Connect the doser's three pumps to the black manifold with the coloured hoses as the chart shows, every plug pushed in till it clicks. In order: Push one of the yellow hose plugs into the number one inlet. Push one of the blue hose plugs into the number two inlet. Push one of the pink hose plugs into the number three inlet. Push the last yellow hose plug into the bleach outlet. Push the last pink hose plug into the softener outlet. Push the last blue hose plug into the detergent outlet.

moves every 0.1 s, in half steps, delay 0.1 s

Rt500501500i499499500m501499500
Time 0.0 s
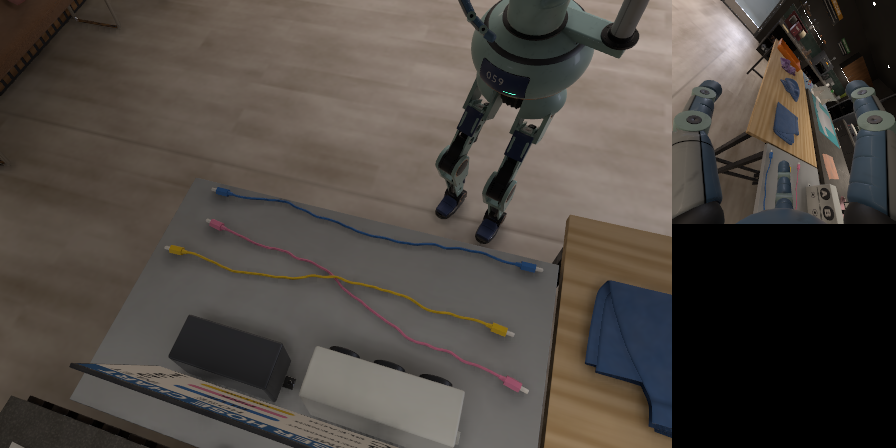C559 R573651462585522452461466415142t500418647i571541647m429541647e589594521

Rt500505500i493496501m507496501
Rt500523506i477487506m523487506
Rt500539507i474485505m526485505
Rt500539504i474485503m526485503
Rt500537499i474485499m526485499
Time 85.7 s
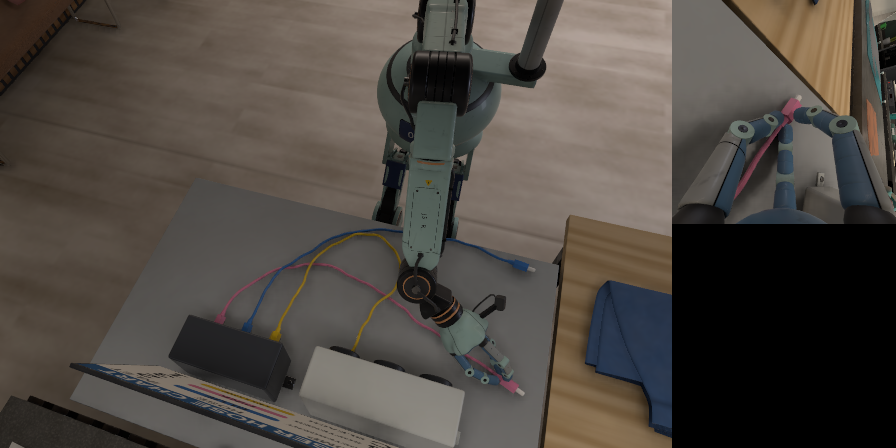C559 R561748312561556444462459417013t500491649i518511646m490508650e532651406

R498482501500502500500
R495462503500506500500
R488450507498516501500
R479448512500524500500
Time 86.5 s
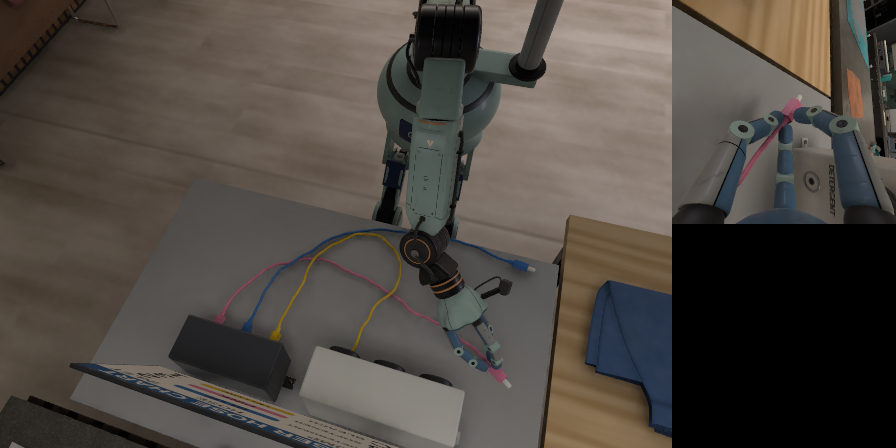C559 R555736315545556431442459429013t500491649i518511646m490508650e534635413

R465490515501538502500
R465492515501536502500
R464494513500538500500
R462496510500538500500
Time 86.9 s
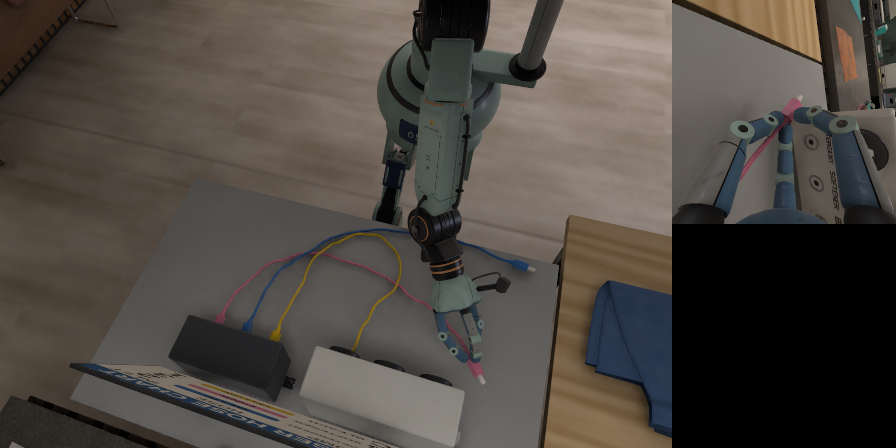C559 R546733318524556421425459448013t500491649i518511646m490508650e537628417

R460498511501538502500
R460498511501538502500
R457500513500538500500
R450500514500538500500
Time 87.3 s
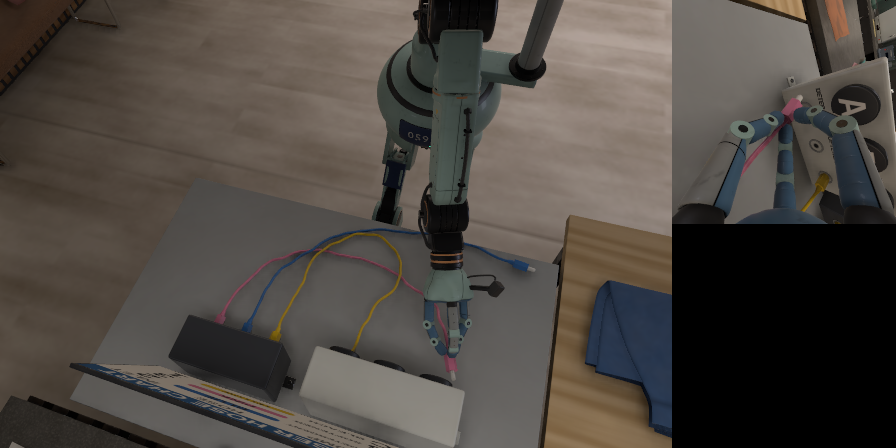C559 R537733320502557418414459470013t500491649i518511646m490508650e539625419

R443502520501538502500
R436506524501536502500
R433514519498528501500
R436522508498520501500
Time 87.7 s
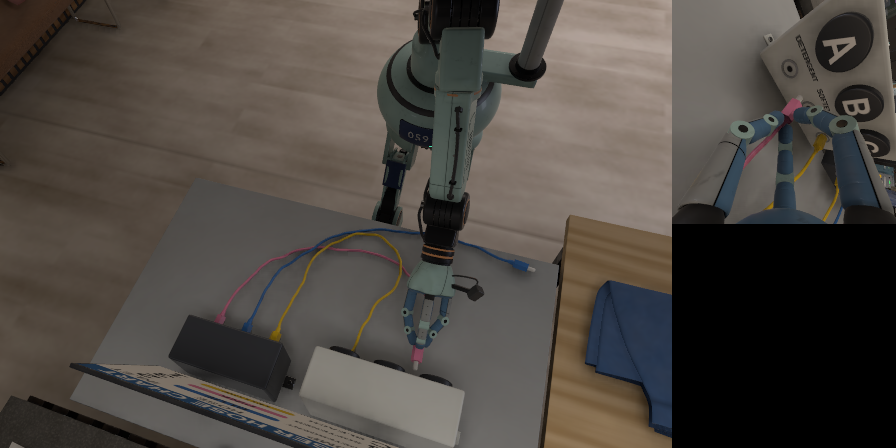C559 R523734325477557421409459497013t500491649i518511646m489508650e540624420

R454524491
R475520480501504502500
R490512487
R497502495500502500500
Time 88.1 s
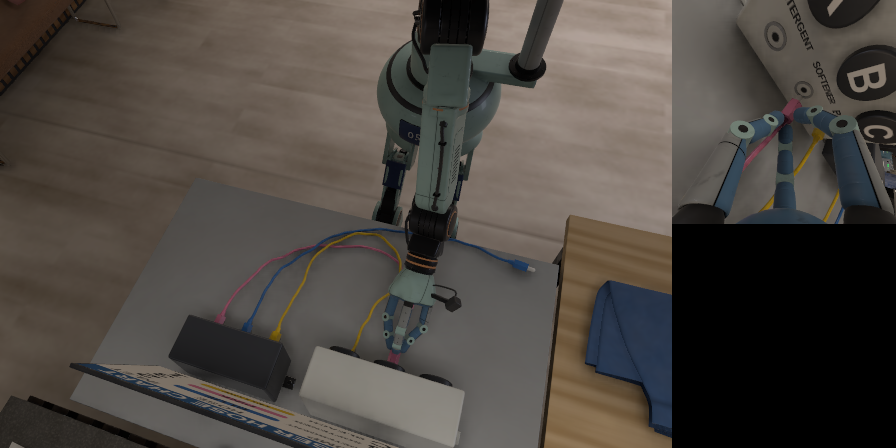C559 R514738323472557423409459503013t500491649i518511646m489508650e536629417

hold
hold
hold
R496500493502496499500
R492498486503494498500
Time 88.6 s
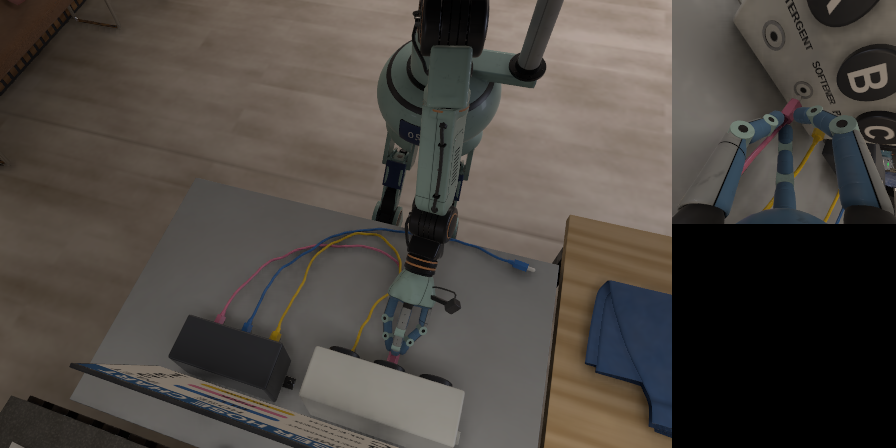C559 R514738323471557423409459504013t500491649i518511646m489508650e536630416

R493498483
R496500484
R495500487
R496500489
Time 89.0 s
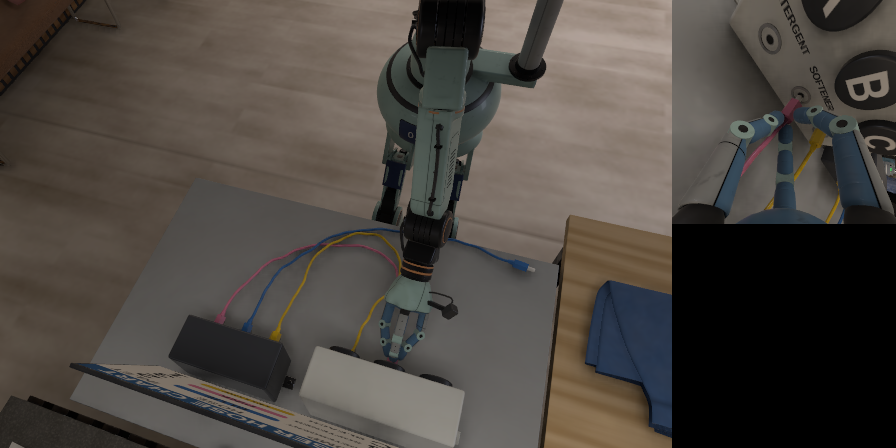C559 R512738320474558423408460501013t500491649i518511646m489508650e535631416

hold
hold
hold
hold
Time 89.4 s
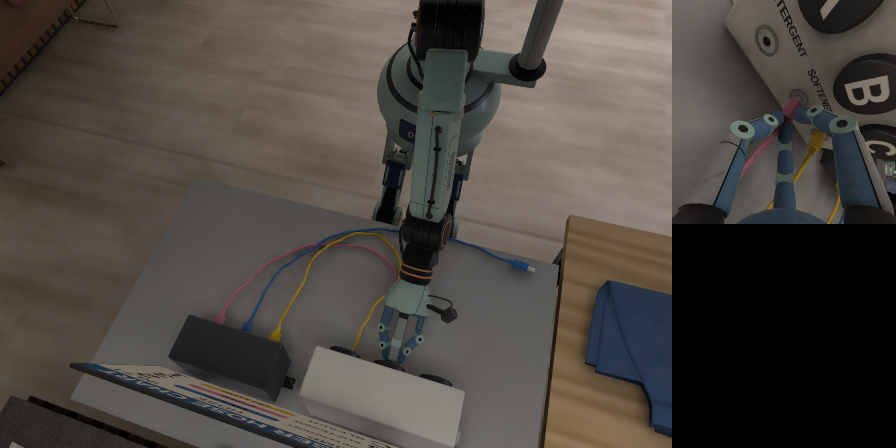C559 R512738319474558423408460501013t500491649i518511646m489508650e535631415

hold
R495496491504504500500
R495492482508506498500
R495492475
R493496472
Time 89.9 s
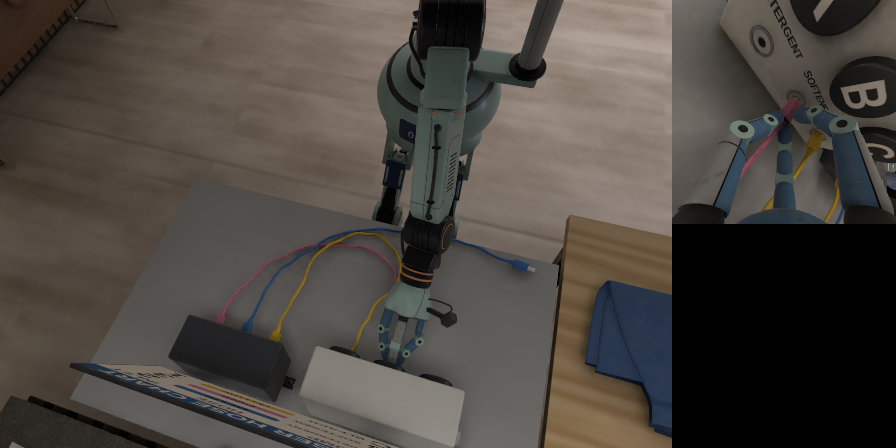C559 R511737317472561426408461502013t500491649i518511646m489508650e535631415

R494500476
R494500476
R490502478
R487502480
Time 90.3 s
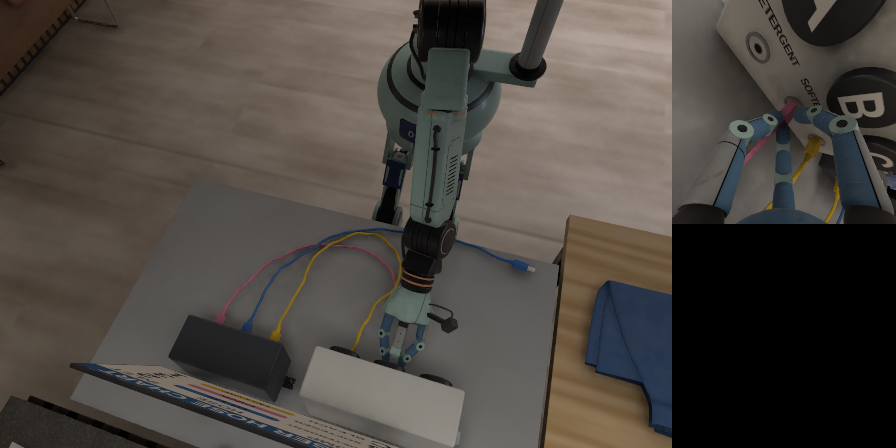C559 R511737315473562426408461501013t500490649i518511646m488506650e535632415

R489504481
R496506489
R498504497
R501504502
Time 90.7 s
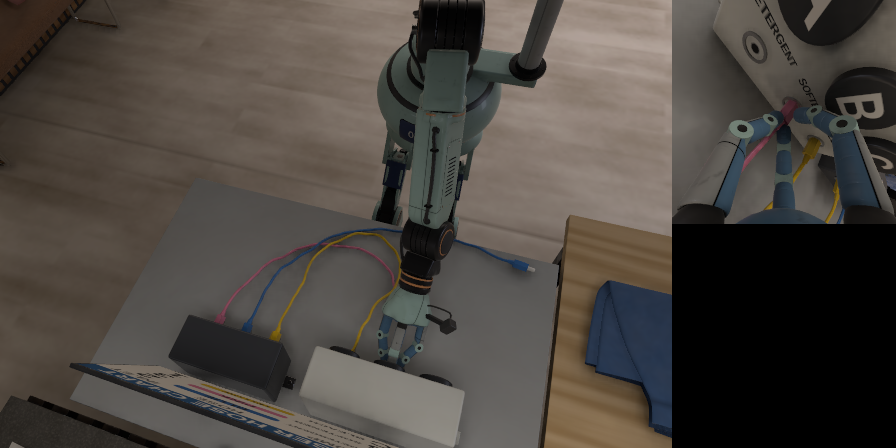C559 R511737314473562426408461501013t500491649i518511646m488507650e535632414

R500504504
R501504506
hold
Rm505493496
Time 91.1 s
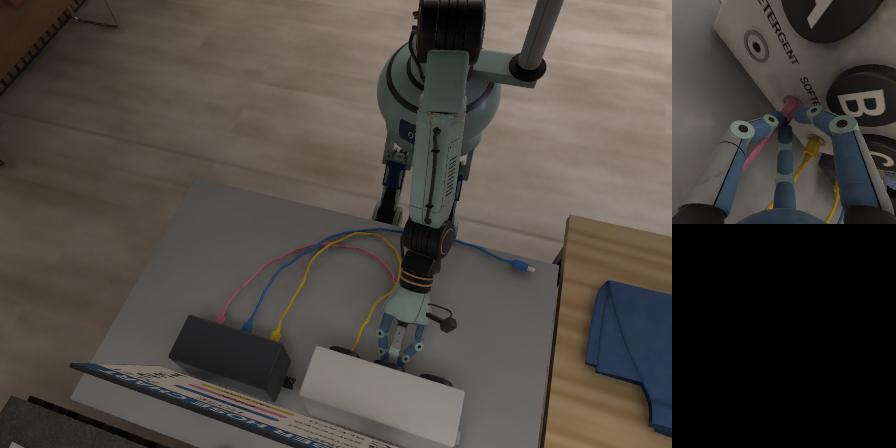C559 R511738315472561426408461502012t500491649i518511646m490508650e535632415

Rm505492497
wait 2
Rt500488500m488503499
Rt500485499m487502499
Rt500487497m486501499
Rt500495499m497501497
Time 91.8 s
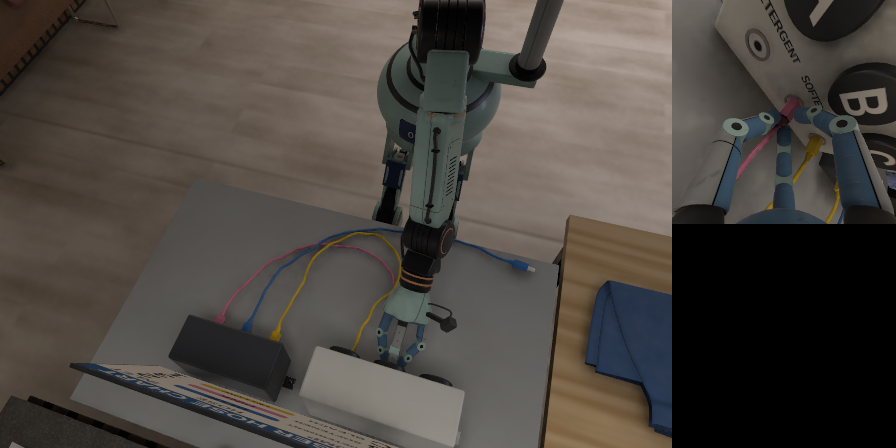C559 R511738315472561426408461502017t500487649i518511646m487508649e535632415

Rt500504500m505499498
Rt500506500m508499498
Rm506499500
Rt500503499
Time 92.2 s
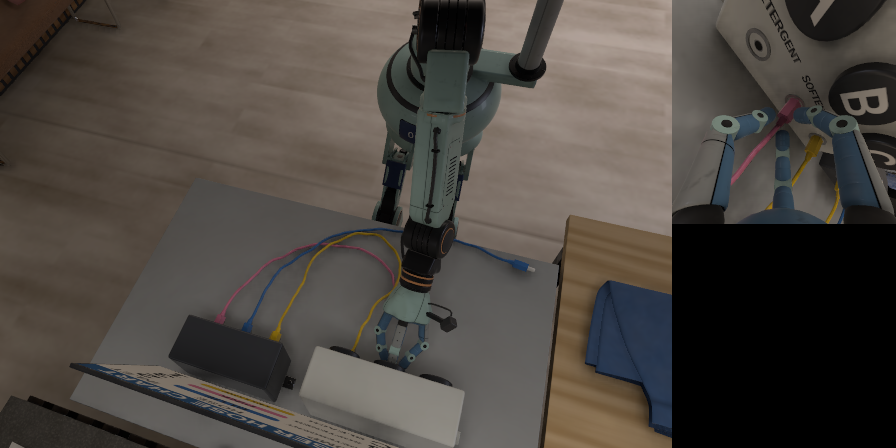C559 R511738315472561426408461502023t500482647i518511646m483508647e535632415

Rm502500500
hold
hold
R507484512500498500500
R516468528500494500500
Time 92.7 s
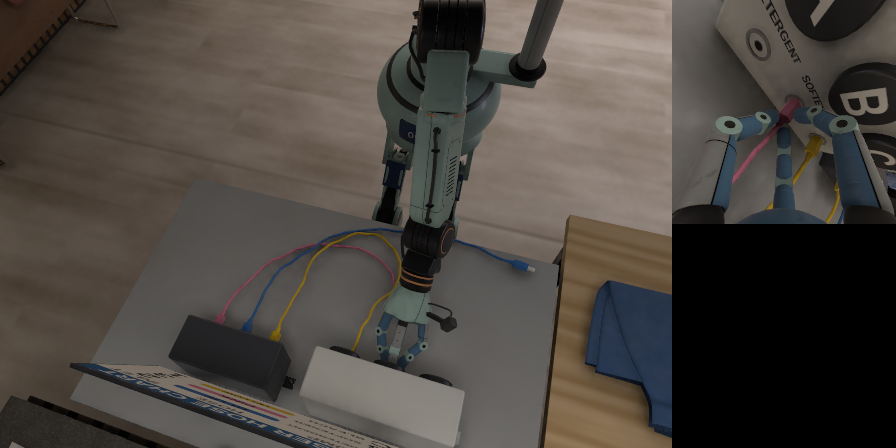C559 R511738316473561426408461501019t500484647i518511646m486508647e535632415

R527458540498484501500
R535458547497476499500
R541464548499470498500
R543472549499464498500
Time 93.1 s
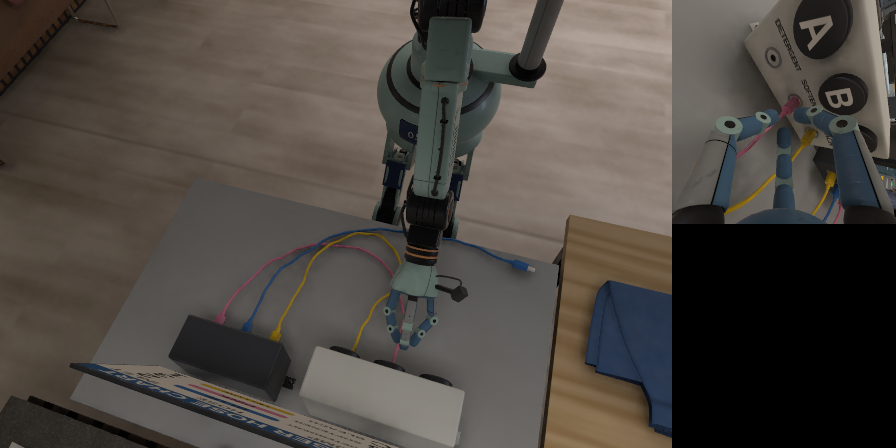C559 R518729325483560422409460490019t500484647i518511646m486508647e536622422

R543480545497462499500
R544486542497462499500
R543488540497462499500
R544490542499462498500
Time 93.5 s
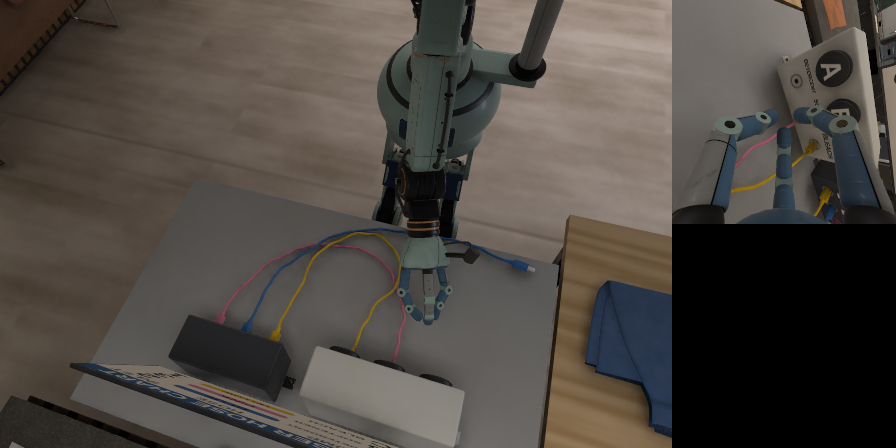C559 R528725335505558419415460466019t500484646i518511646m486508646e534615429

R542494543499462498500
R542498543499462498500
R542502543499462498500
R540504544500462500500
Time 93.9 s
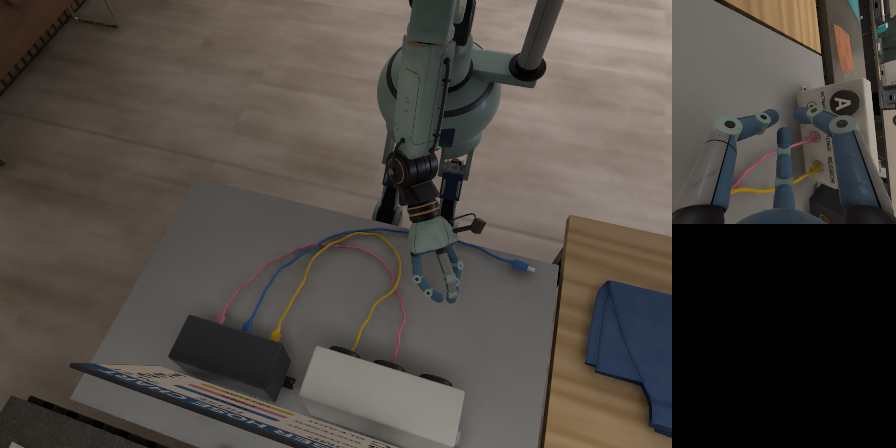C559 R538723344527558423428459444019t500484646i518511646m486508646e532612433

R539508545500462500500
R541512546500462500500
R542516547500462500500
R540518547502462499500
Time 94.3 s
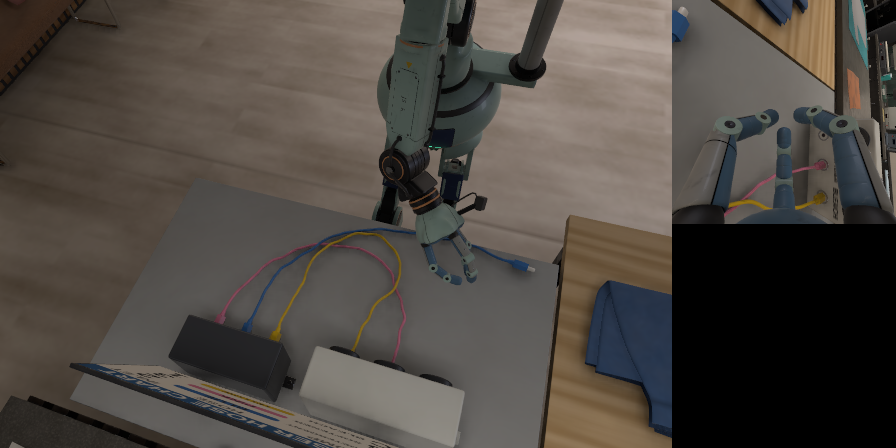C559 R548725355547558433446459427019t500484646i518511646m486508646e530612434

R541520548503462501500
R541524548501462502500
R543528549501462502500
R544532546503462501500
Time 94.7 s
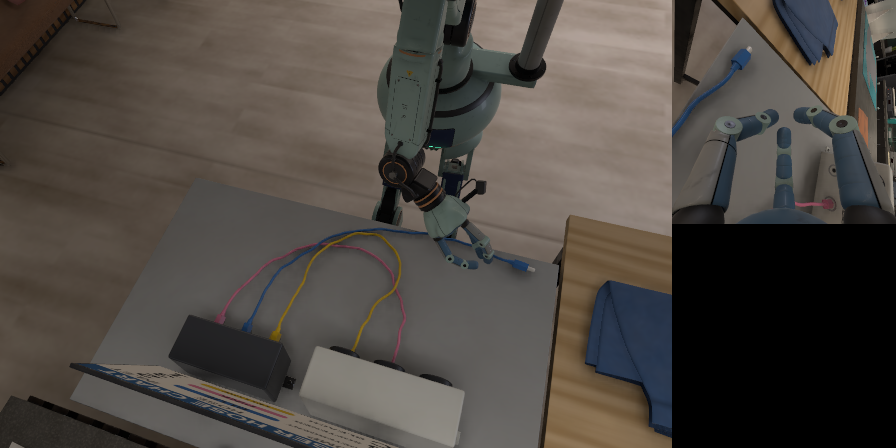C559 R558730366563559449469459414019t500484646i518511646m486508646e529614432

R546536541503464501500
R545542537502468499500
R539544524502478499500
R529538511500488500500
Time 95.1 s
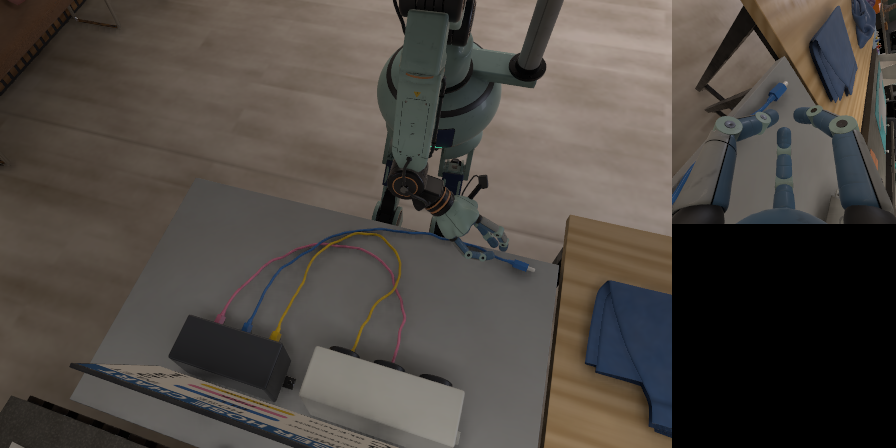C559 R568739375573560467491460409019t500484646i518511646m486508646e529619426

R514522504500494500500
hold
R500500500
hold
hold
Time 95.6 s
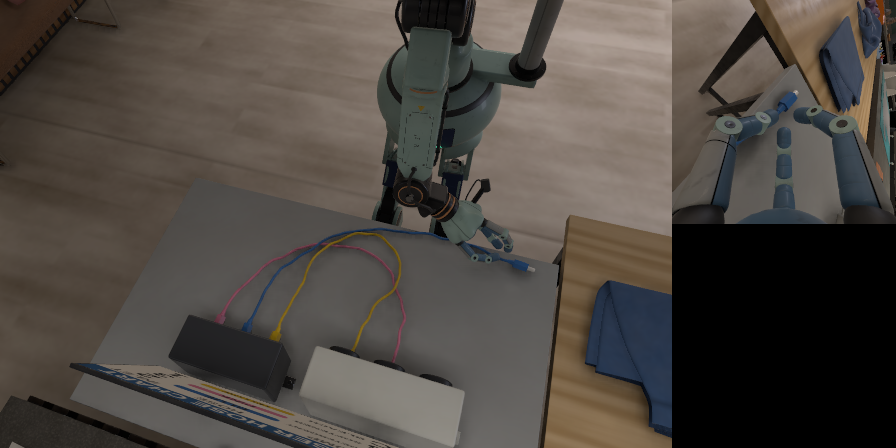C559 R571742376574560470495460408019t500484646i518511646m486508646e530624422

hold
R513508495501504502500
R527516487501508502500
R529522486500508500500
R524524489500506500500
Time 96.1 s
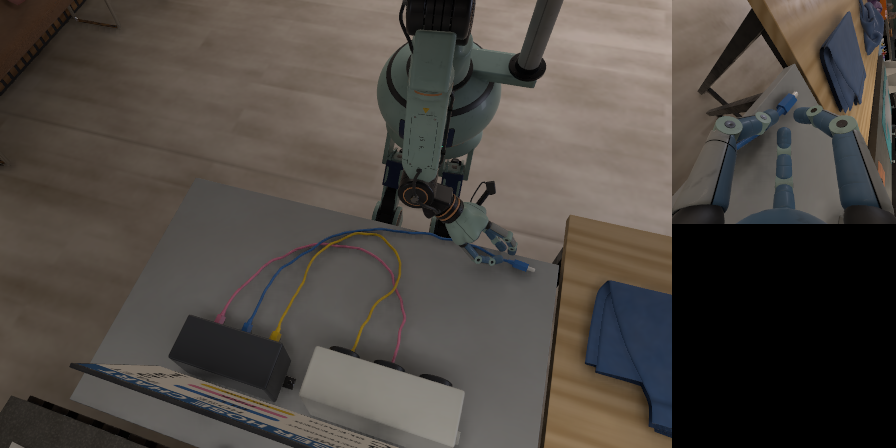C559 R573744375573560468493460408019t500484646i518511646m486508646e532625421

R515522494500504500500
R510516497
R504510500
R500504500
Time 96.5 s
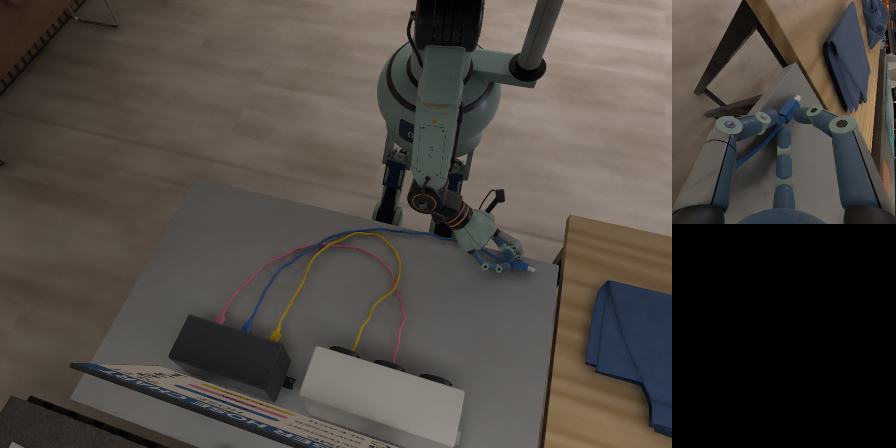C559 R577749373572560466490461409019t500484646i518511646m486508646e535628417

Rt500499501
Rt500498502m499498501
Rt500497502
Rt500495502m498497501
Rt500494502
Rt500493502m497498500
hold
R500500500
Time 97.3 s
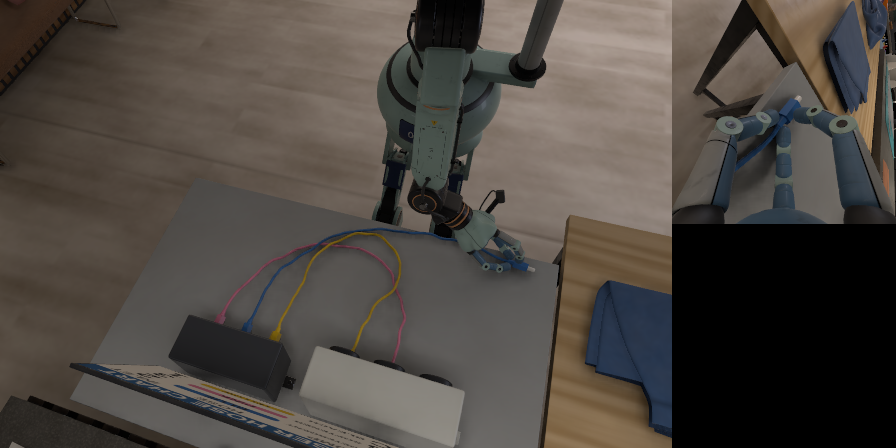C559 R577749373572560465489460409018t500485647i518511646m487507647e535628417

R502498499
hold
Rt500503499m501504500
Rt500506498m502506500
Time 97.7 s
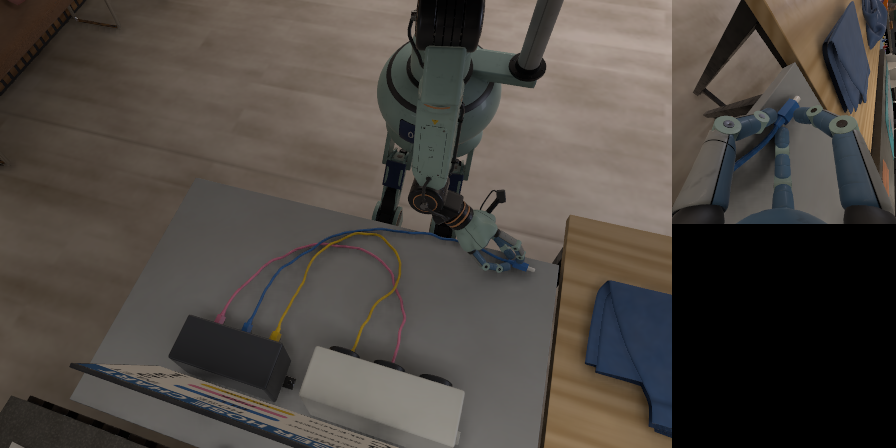C559 R577748372572560465489460409020t500482647i518511646m486506647e535628418

Rt500508498m502504500
Rt500510499m507496500
Rt500505500m506494500
Rt500503501m506493499
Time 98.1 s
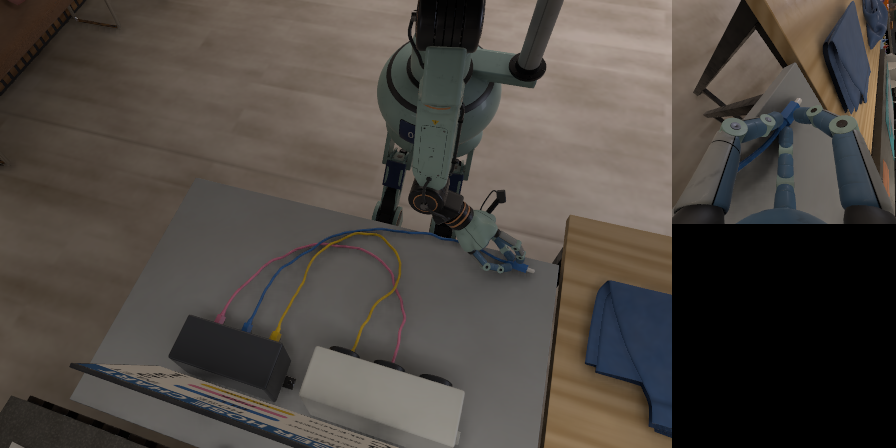C559 R578749372572560466489460409013t500491646i518511646m489509648e535628418

Rm508489497
Rt500504500m511486494
Rt500506499m513483492
Rt500508497m514482488
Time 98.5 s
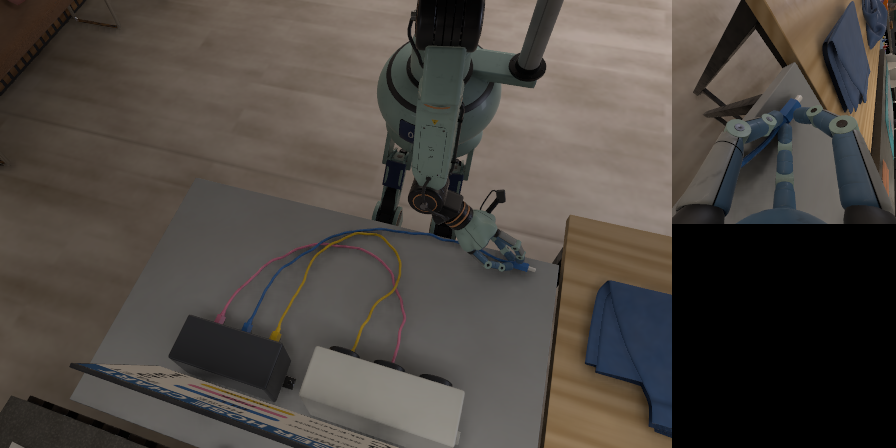C559 R577748372572560465489460409012t500490648i518511646m491507649e535628418

Rt500510495m514481487
Rt500512492m512482488
hold
hold
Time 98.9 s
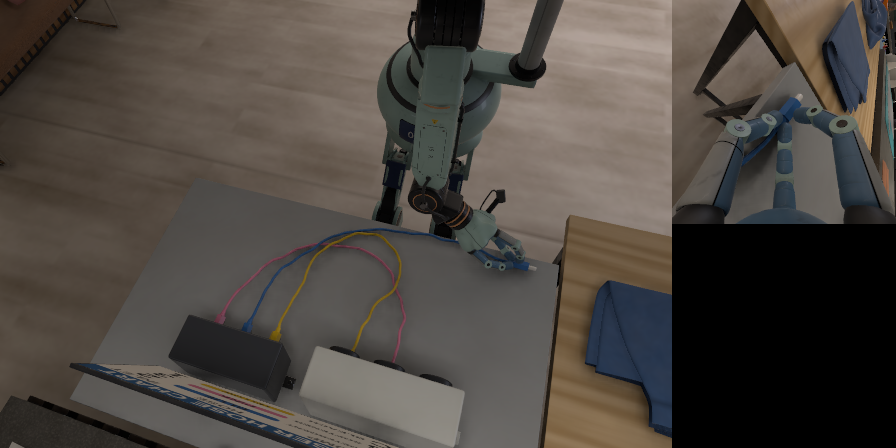C559 R577748372572560465489460409011t500490648i518511646m492506648e535628418

hold
hold
R498482497500502500500
R497464490500506500500
R492450477501512502500
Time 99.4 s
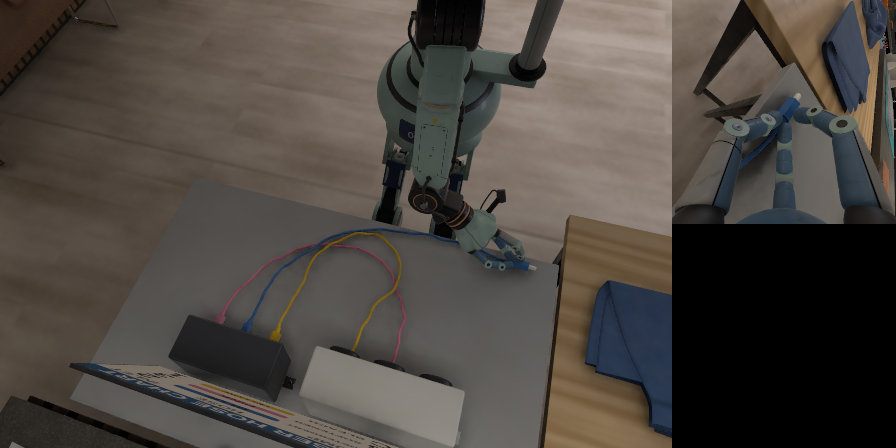C559 R577747372572560465489460409011t500489647i518511646m492505648e535627419

R488448466501518502500
R491466475
R498490492500504500500
hold
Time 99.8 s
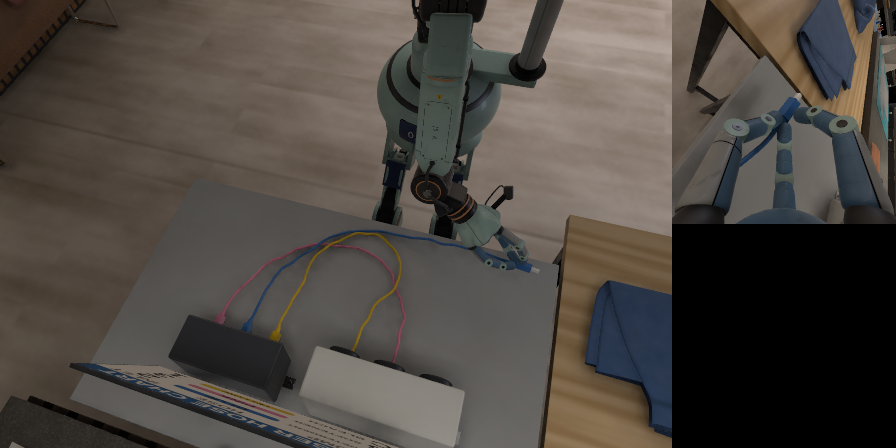C559 R575738367568561459481461410011t500489647i518511646m492505648e536619424

hold
hold
R490486469500516500500
R479476441501532502500
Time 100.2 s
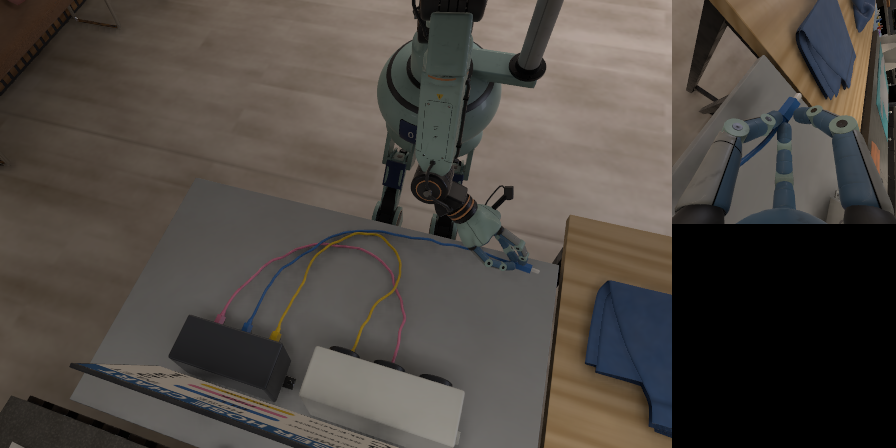C559 R575737366567561457479461411011t500489647i518511646m492505648e536619425

R477476437501536502500
R477482442501536502500
R476486445501538502500
R476490449501538502500
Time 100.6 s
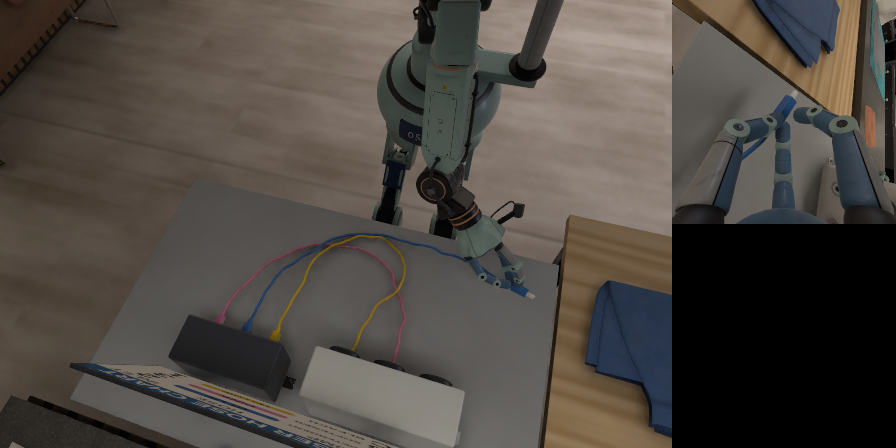C559 R569732352552562442456461419007t500492646i518511646m494501646e539617427

R476492452501538502500t500500501m499503500
R475494455501538502500
R474496457501538502500
R473498460502538503500
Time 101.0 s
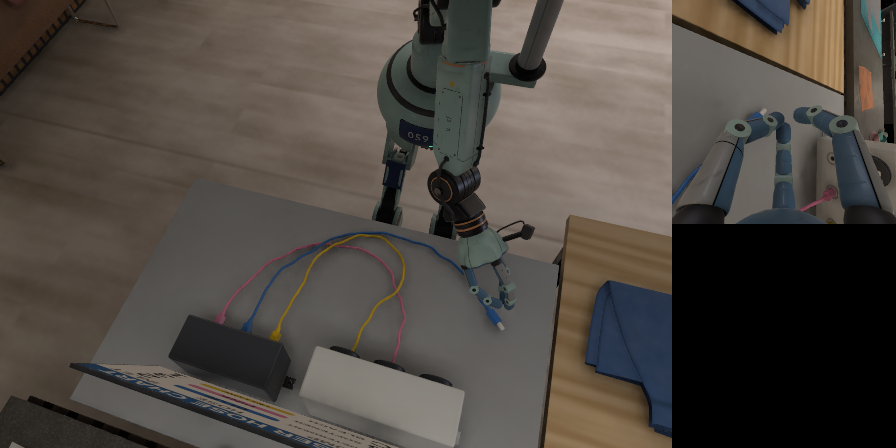C559 R564731342537563431437462432009t500492647i518511646m493504647e542616427

R474498462502538503500m501500500
R474500462503538501500
R471500464503538501500
R466502464501538502500
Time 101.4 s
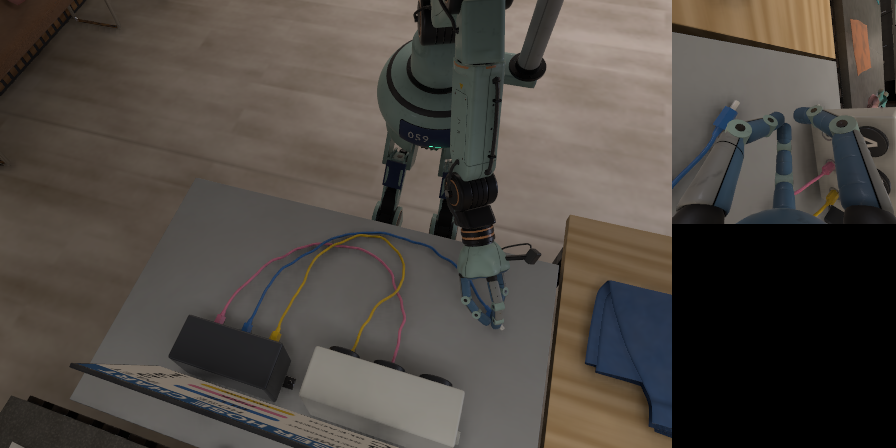C559 R557730332513565425419463454009t500492647i518511646m492505647e545617426

R464504468501538502500
R458506470501538502500
R447510474501538502500
R437516478504538503500
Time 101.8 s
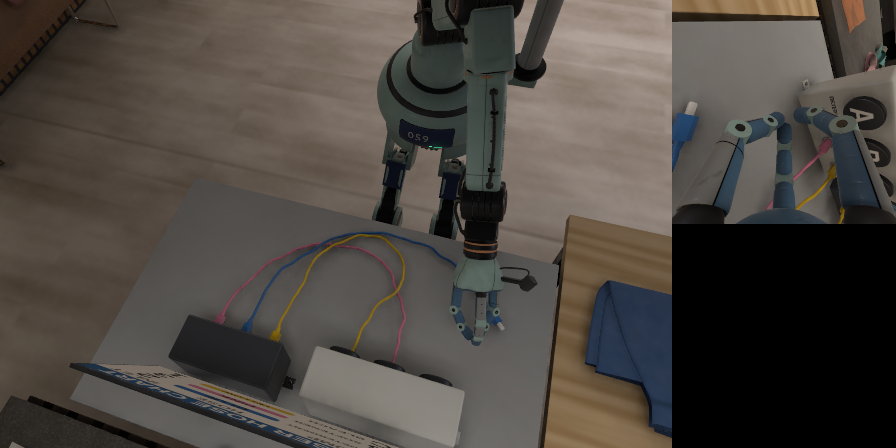C559 R548731325492565425410463478009t500492647i518511646m493505647e548620423

R436522476503532501500
R443526472501526502500
R457526469501516502500
R476522472501508502500
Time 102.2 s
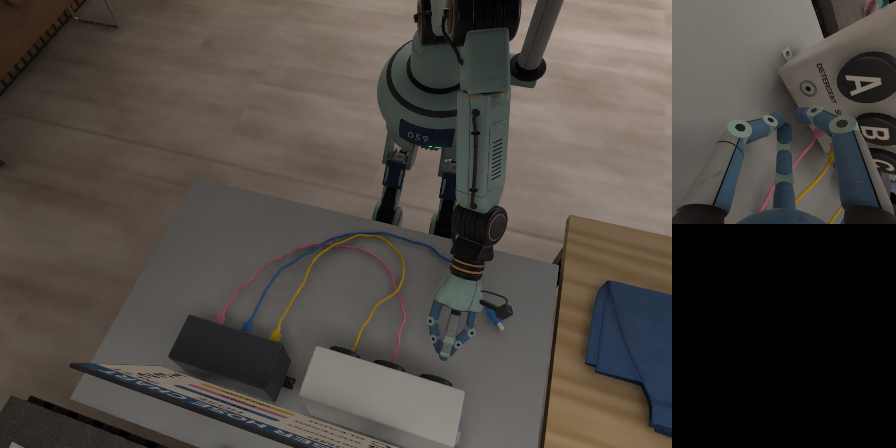C559 R534736319476567430407463497009t500492647i518511646m493505647e547626418

R490512485
hold
hold
hold
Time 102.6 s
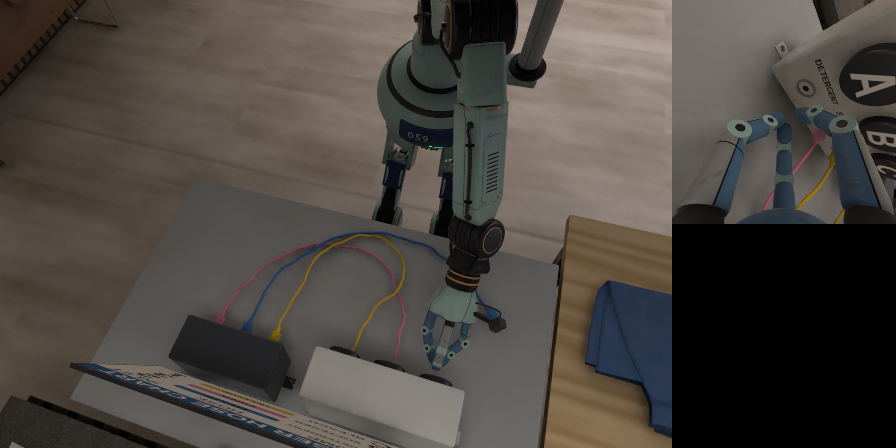C559 R532738316474567430407462499009t500492647i518511646m493505647e546630415

hold
Rt500493500m494503500
hold
hold
hold
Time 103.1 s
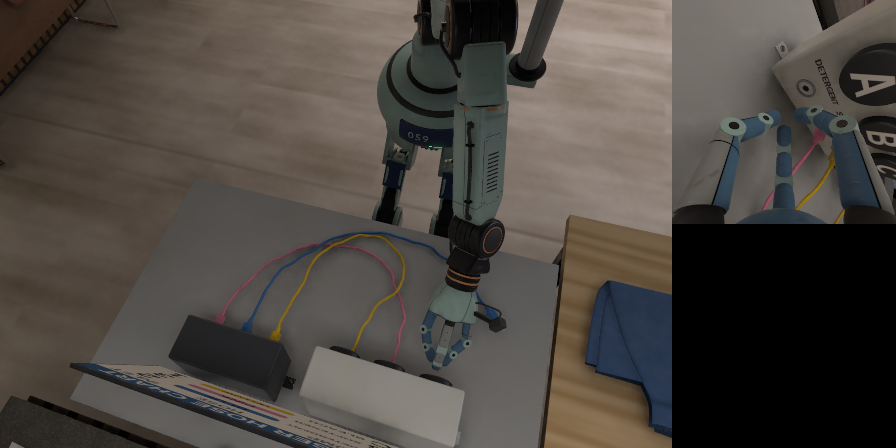C559 R532738316474567430407462499016t500486647i518511646m488507647e546630415

hold
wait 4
R506484510500498500500
R510468522499496498500
R517456534497490499500
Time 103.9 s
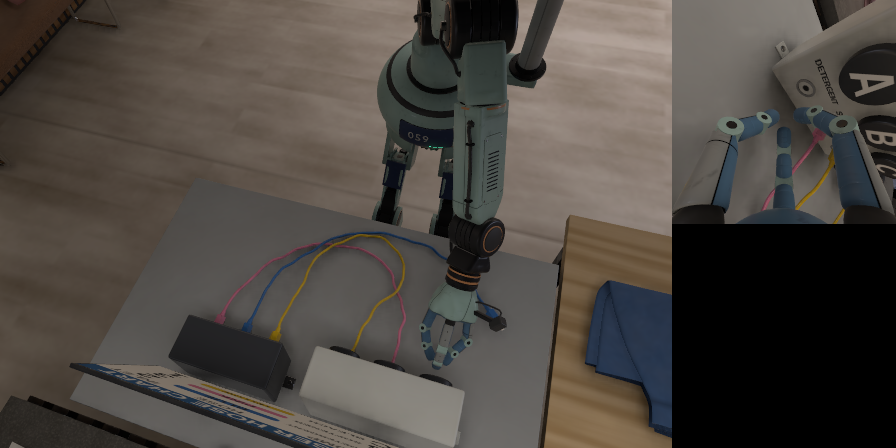C559 R533737317474567430407462498018t500485647i518511646m487508647e546629416

R523454542496482500500
R526460543494474501500
R527468540492470502500
R529478539493468499500
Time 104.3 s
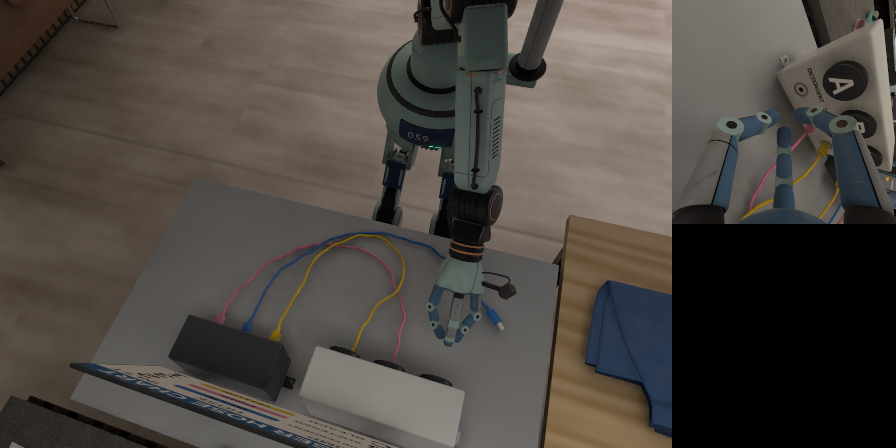C559 R538727326483564425408462488018t500485647i518511646m487508647e546618424

R527486540493466499500
R526498543496466500500
R527506545497464499500
R528516546497464499500
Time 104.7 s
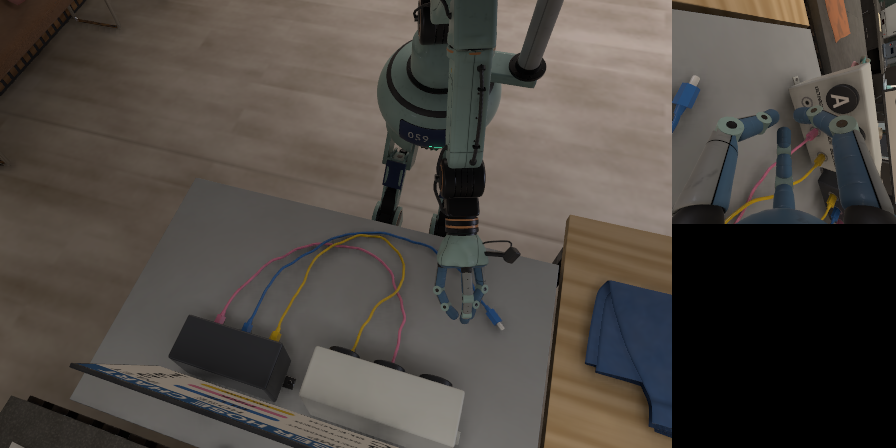C559 R543724334500560420413460470018t500485647i518511646m487508647e543613430

R528526551497466499500
R529536557499466498500
R528542555499466498500
R527550545499468498500
